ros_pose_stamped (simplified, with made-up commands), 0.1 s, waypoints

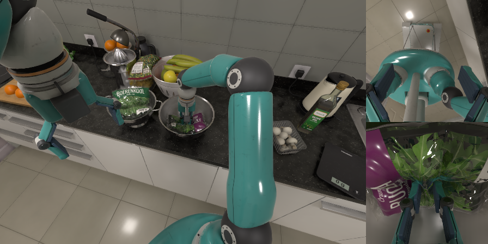R 476 -415 910, 0 0 -100, 65 76 0, 20. L 367 -56 1247, 0 0 -100, 0 -100 0, 96. Camera 116 -53 1510, 47 -44 -77, -69 -72 0
right_pose: {position: {x: 0.4755, y: -0.4154, z: 0.9098}, orientation: {x: 0.349, y: 0.937, z: -0.002, w: 0.002}}
right_gripper: {position: 0.0197}
left_pose: {position: {x: 0.3668, y: -0.0565, z: 1.2471}, orientation: {x: 1.000, y: -0.001, z: -0.001, w: 0.002}}
left_gripper: {position: 0.0960}

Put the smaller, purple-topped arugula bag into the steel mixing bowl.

right_pose: {position: {x: 0.4759, y: -0.4158, z: 0.9078}, orientation: {x: 0.349, y: 0.937, z: -0.006, w: 0.007}}
right_gripper: {position: 0.0657}
left_pose: {position: {x: 0.3668, y: -0.0567, z: 1.2472}, orientation: {x: 1.000, y: -0.001, z: -0.001, w: 0.001}}
